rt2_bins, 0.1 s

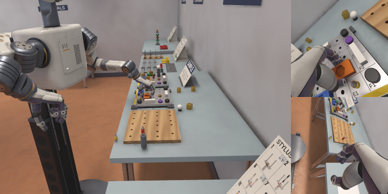R 295 -381 254, 0 0 -100, 26 97 0, 39, tips 15 20 124, 24 74 126, 6 74 125, -10 40 66, -22 39 59. L 348 402 28, 0 -1 -100, -96 -27 0, 35, tips 15 -23 124, 23 -72 125, 6 -73 125, -10 -43 56, -22 -41 51. Base. Camera 792 -872 589, -31 87 -39, 95 31 -5

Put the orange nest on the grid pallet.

0 128 128 128 128 128 128 150 128 128 128 128 128 128 128 128 128 128 128 128 128 128 128 128 128 127 128 128 128 202 128 128 128 128 128 128 128 128 128 128 128 128 128 128 128 128 128 128
